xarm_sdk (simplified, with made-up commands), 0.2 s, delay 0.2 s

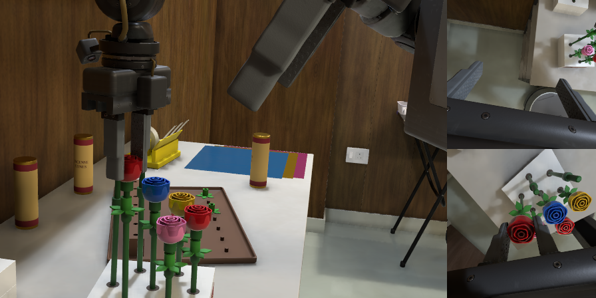R 591 -2 256, 0 0 -100, -66 -75 0, 35. L 509 312 409, 45 -22 -87, -45 -89 0, 110. Base. Camera 617 683 451, -20 -95 -24, -98 19 6
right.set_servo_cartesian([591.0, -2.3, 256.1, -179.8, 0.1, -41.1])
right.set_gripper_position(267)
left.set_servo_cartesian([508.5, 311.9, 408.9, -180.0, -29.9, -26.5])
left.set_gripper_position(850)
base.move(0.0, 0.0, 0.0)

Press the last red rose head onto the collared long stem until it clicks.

right.set_servo_cartesian([592.1, -2.6, 246.9, -179.9, 0.2, -41.0])
right.set_gripper_position(0)
left.set_servo_cartesian([509.1, 311.9, 408.5, -180.0, -29.9, -26.5])
